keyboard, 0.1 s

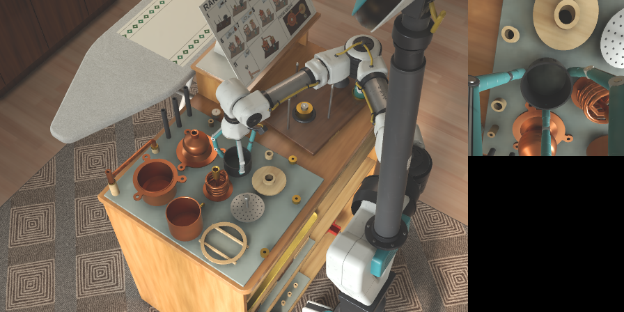R -52 1567 1108, 0 100 0, -74 0 -67, 79, tips 0 -45 199, 40 23 199, -40 23 199. Base. Camera 1615, -3 81 58, 100 4 0

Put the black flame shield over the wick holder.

> d1 r21 w1 x15
